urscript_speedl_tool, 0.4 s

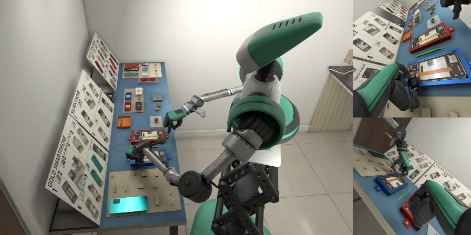R -22 1017 1181, -38 90 -22, -79 -43 -43, 0, tips 21 44 80, 18 47 124, 6 44 74, -10 40 66, -22 39 59. L -168 1059 995, 0 100 0, 51 0 -86, 21, tips 16 -22 107, 17 -70 108, 7 -45 66, -10 -42 59, -22 -41 54. Base. Camera 1941, 1 62 79, 100 -2 0

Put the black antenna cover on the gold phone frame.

speedl(in_tool([0.000, 0.000, 0.000, 0.00, 0.00, 0.00]), a=5) # right
rq_move(255) # right
set_thumb([0.000, 0.000, 0.000]) # right
set_index([0.000, 0.000, 0.000]) # right
set_middle([0.000, 0.000, 0.000]) # right
set_ring([0.000, 0.000, 0.000]) # right
set_little([0.000, 0.000, 0.000]) # right
speedl(in_tool([0.001, -0.045, 0.000, 0.00, 0.00, 0.66]), a=5) # left
rq_move(241) # left
set_thumb([0.000, 0.000, 0.000]) # left
set_index([0.000, 0.000, 0.000]) # left
set_middle([0.000, 0.000, 0.000]) # left
set_ring([0.000, 0.000, 0.000]) # left
set_little([0.000, 0.000, 0.000]) # left
set_base([0.000, 0.000, 0.000])
